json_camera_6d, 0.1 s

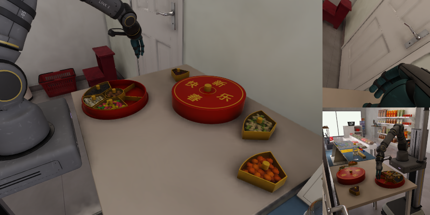R -102 -244 898, 8 80 59, 22 -60 77, 19, tips 13 23 104, 18 56 105, 4 56 105. Base. Camera 1254, -5 -84 -54
{"arm": {"position": [-0.102, -0.244, 0.898], "rotation": [-0.973, -0.068, 0.220, 0.217, -0.596, 0.773], "gripper": 0.019, "thumb": [0.013, 0.023, 0.104], "index": [0.018, 0.056, 0.105], "middle": [0.004, 0.056, 0.105]}, "base": [0.000, 0.000, 0.000]}

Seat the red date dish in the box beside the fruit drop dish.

{"arm": {"position": [-0.087, -0.244, 0.899], "rotation": [-0.968, -0.091, 0.236, 0.243, -0.597, 0.765], "gripper": 0.019, "thumb": [0.013, 0.024, 0.104], "index": [0.018, 0.055, 0.105], "middle": [0.004, 0.056, 0.105]}, "base": [0.000, 0.000, 0.000]}
